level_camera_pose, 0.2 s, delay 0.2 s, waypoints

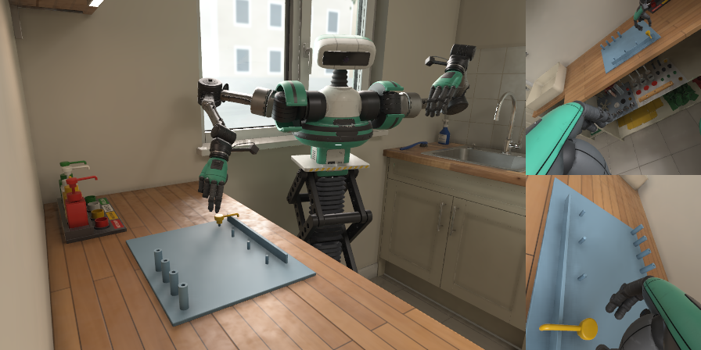R -140 361 1002, -16 99 0, -1 0 -100, 40, tips 15 19 124, 24 75 126, 6 74 125, -10 40 66, -21 39 60. L 590 101 1211, 0 100 0, 75 0 66, 96, tips 15 12 123, 21 -106 124, 4 -106 125, -13 -107 122, -28 -104 102. Base. Camera 438, 0 26 97, 100 0 0
R465590501484599500499500400040t500500500i500500500m500500500r500500500l500500500 L647525553500600500575500566096t500500500i500500500m500500500r500500500l500500500 B500500500

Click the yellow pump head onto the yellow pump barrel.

R467592501484599500499500400040t499500500l500499499 L648525553500600500575500566096
